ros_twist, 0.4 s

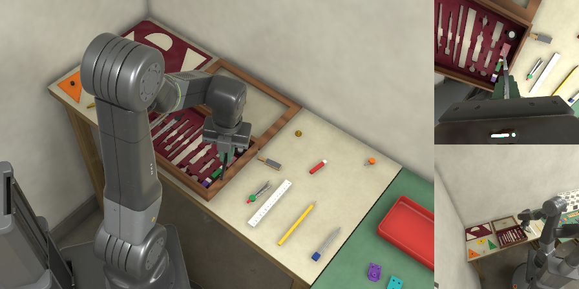R 327 210 108, 0 0 -100, 89 -45 0, 9. Base. Camera 109 -518 1148, 16 59 -79, 97 -25 0

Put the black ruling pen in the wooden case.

twist: {linear: {x: -0.057, y: 0.107, z: 0.001}, angular: {x: 0.03, y: -0.01, z: 1.48}}
gripper: {position: 0.000}
cmd_vel: {linear: {x: 0.000, y: 0.000}, angular: {z: 0.000}}
